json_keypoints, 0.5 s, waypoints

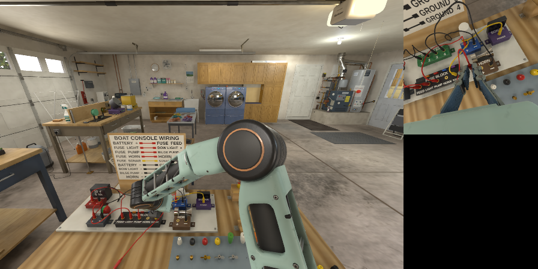R 516 294 143, 59 -7 -81, -10 -99 1, 10. Base. Camera 14 136 681, 94 1 -34, 1 -100 0
{"arm": {"points": [445.4, 302.0, 239.8, 517.3, 308.9, 142.9, 514.1, 278.9, 143.1]}, "base": [0.0, 0.0, 0.000]}

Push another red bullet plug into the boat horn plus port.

{"arm": {"points": [448.7, 270.6, 196.3, 522.0, 270.7, 100.8, 519.4, 250.9, 100.9]}}
